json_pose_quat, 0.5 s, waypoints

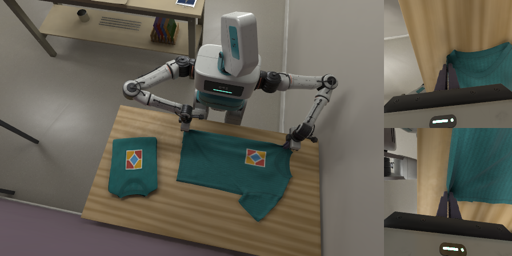R 283 -169 24, 0 0 -100, 100 3 0, 4. L 264 450 24, 0 0 -100, 100 3 0, 4. Base. Camera 825 -18 1384, -38 -8 -92, -21 98 0
{"right": {"position": [0.283, -0.169, 0.024], "rotation": [0.000, 0.697, 0.717, 0.001], "gripper": 0.004}, "left": {"position": [0.264, 0.450, 0.024], "rotation": [0.001, 0.695, 0.719, 0.001], "gripper": 0.004}, "base": [0.000, 0.000, 0.000]}

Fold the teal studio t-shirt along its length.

{"right": {"position": [0.264, -0.169, 0.026], "rotation": [-0.022, 0.697, 0.717, -0.025], "gripper": 0.040}, "left": {"position": [0.245, 0.450, 0.026], "rotation": [-0.023, 0.695, 0.718, -0.025], "gripper": 0.040}}
